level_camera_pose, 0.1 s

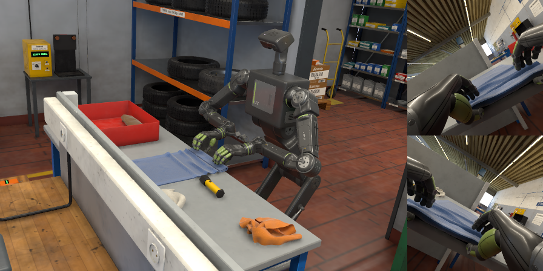R 49 796 1874, -45 74 -49, -64 -66 -40, 37, tips 15 22 124, 21 72 125, 4 76 125, -12 71 122, -27 73 109. L 130 796 1749, -63 75 -19, 64 65 41, 28, tips 15 -22 125, 21 -65 125, 4 -64 126, -12 -65 121, -27 -66 109. Base. Camera 1670, 3 36 93, 100 -8 0
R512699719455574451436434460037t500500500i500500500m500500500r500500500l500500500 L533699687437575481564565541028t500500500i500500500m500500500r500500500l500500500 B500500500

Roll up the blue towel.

R512699719453573450437433461018t500507499i500497500m500497500r500497500l500497500 L533699687435574481563566540013t500487500i500505500m500505500r500504500l500504500
